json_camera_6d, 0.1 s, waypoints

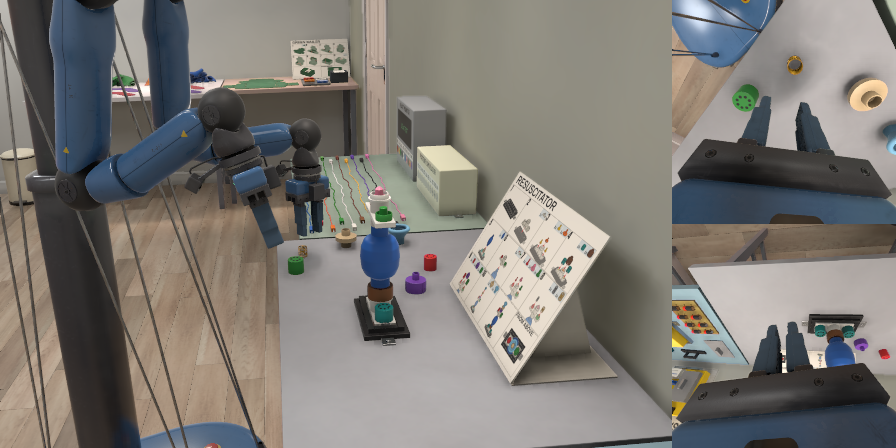R -105 23 1135, 35 91 21, -18 -15 97, 12. L -63 11 1615, 4 96 28, 78 -21 59, 34. Base. Camera 623, -3 -94 -33
{"right": {"position": [-0.105, 0.023, 1.135], "rotation": [-0.920, 0.376, -0.108, -0.176, -0.153, 0.973], "gripper": 0.012}, "left": {"position": [-0.063, 0.011, 1.615], "rotation": [-0.626, -0.201, 0.754, 0.779, -0.205, 0.592], "gripper": 0.034}, "base": [0.000, 0.000, 0.000]}

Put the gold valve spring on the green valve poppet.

{"right": {"position": [-0.105, 0.023, 1.136], "rotation": [-0.920, 0.376, -0.108, -0.176, -0.152, 0.973], "gripper": 0.012}, "left": {"position": [-0.083, 0.034, 1.661], "rotation": [-0.671, -0.227, 0.706, 0.741, -0.244, 0.626], "gripper": 0.034}, "base": [0.000, 0.000, 0.000]}
